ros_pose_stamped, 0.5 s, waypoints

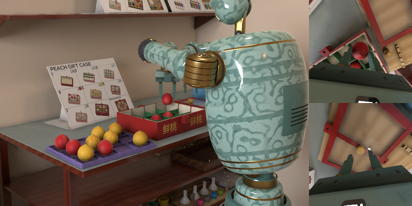R 626 -332 98, 0 0 -100, -71 -70 0, 46. L 566 -91 117, 8 -8 -99, -69 -72 0, 48. Base. Camera -762 1310 523, 69 -69 -22, -70 -71 0
right_pose: {position: {x: 0.6263, y: -0.3322, z: 0.0977}, orientation: {x: -0.922, y: 0.388, z: -0.001, w: 0.000}}
right_gripper: {position: 0.0460}
left_pose: {position: {x: 0.5662, y: -0.0914, z: 0.1172}, orientation: {x: 0.927, y: -0.372, z: 0.054, w: 0.022}}
left_gripper: {position: 0.0476}
base: {forward: 0.0000, left: 0.0000, turn_left: 0.000}

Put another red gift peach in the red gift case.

right_pose: {position: {x: 0.6261, y: -0.3320, z: 0.0979}, orientation: {x: -0.922, y: 0.388, z: -0.001, w: 0.000}}
left_pose: {position: {x: 0.5660, y: -0.0917, z: 0.0647}, orientation: {x: 0.927, y: -0.371, z: 0.055, w: 0.022}}
left_gripper: {position: 0.0451}
base: {forward: -0.0001, left: 0.0000, turn_left: 0.000}
